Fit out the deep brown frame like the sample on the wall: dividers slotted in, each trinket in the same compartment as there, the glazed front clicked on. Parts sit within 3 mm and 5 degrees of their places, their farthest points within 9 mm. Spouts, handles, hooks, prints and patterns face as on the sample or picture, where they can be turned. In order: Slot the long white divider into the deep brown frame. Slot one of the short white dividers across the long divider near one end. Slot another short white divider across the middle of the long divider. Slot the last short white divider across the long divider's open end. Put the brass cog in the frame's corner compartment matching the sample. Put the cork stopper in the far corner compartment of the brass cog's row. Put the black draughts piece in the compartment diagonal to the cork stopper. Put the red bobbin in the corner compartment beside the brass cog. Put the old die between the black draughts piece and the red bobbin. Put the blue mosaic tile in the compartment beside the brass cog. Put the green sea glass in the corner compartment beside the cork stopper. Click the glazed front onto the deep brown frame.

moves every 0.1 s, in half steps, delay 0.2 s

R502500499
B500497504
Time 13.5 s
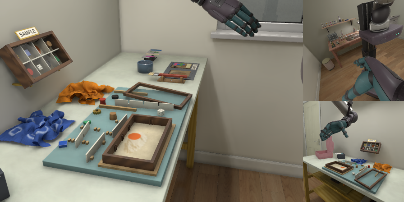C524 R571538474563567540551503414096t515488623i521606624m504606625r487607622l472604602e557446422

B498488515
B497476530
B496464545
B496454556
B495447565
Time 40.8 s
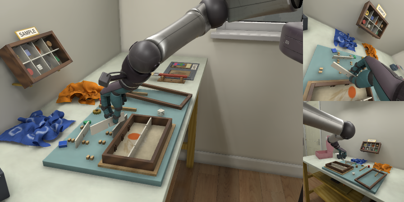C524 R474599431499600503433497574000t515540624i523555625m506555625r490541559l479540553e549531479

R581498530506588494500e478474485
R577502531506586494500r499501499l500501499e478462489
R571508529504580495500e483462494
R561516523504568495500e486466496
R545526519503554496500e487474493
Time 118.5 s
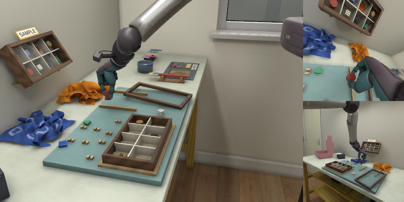C524 R462600479499600500430500572010t515528625i515561626m507545564r490542558l478541553e549494484

R563494355499510498500e464494456
R562496356500512500500e461498451
R563500358500512500500t502508498i501493498r500501499e458506445
R563504358499510498500e453518437
R563510359499510498500e452526431
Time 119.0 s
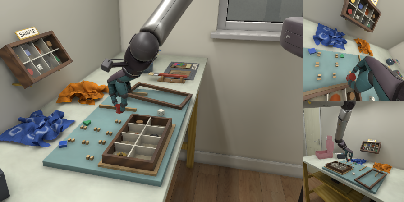C524 R476598448499600499437500577010t515528625i515561626m507545564r490542558l478541552e543489476

R561514363499510498500e451534424
R558522374500510500500e454540422
R547528391500508500500e461544426
R537538422
R522542453499504498500
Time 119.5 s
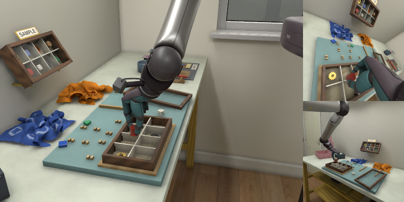C524 R489601417499600499443500582010t516529624i515561626m507545564r490542557l478541552e533494460

R512544480
R506542494
R502536499500500500500
R501528502
R501518502
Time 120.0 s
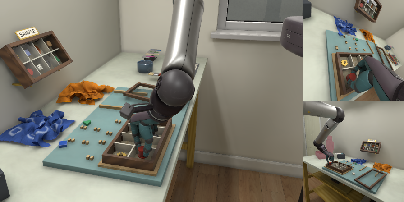C524 R494610406500600499446501584010t516529624i515561626m507545564r490542557l478541552e529503451

hold
hold
hold
hold
hold
hold
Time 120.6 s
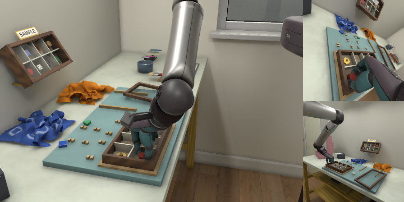C524 R494614406500600499446501584010t516529624i515561626m507545564r490542557l478541552e529506450

R501498502
hold
Rt499508498i501492498
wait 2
R502498503
R501500506
hold
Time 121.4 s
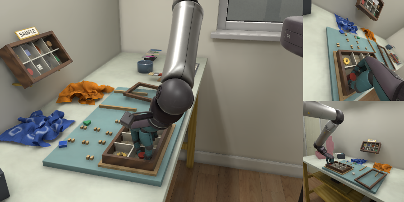C524 R494614406500600499446501584009t515529624i515561626m507545564r490542557l478541552e529505450

R500500504
hold
R501498502t502508498
hold
Rt501506499i501494498
Rt499502500i500498500
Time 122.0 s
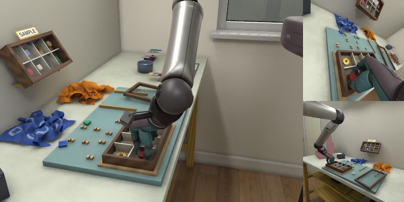C524 R494614407500600499446500584009t515529624i515561626m507545564r490542557l478541552e529505450

Rt499499500i500501500
Rt500497500i500503500
Rt500495500i500505500
Rt500495500i499507500m500501503r500500503l500499502
Rt500499500i500504500m500499507r500499504l501498505
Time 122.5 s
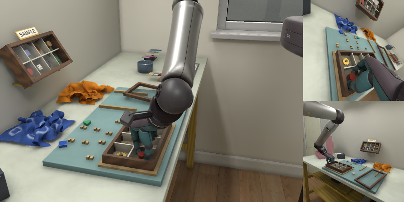C524 R494614407500600499446501584012t515527625i515563626m507545564r490542557l478541552e529505451

Ri500502499r500499503
Rm499500503r500497504l500500503
Rt500501500m499500502r500498504l500500502
Rm500499503l500500502
Rm500499503r500500502
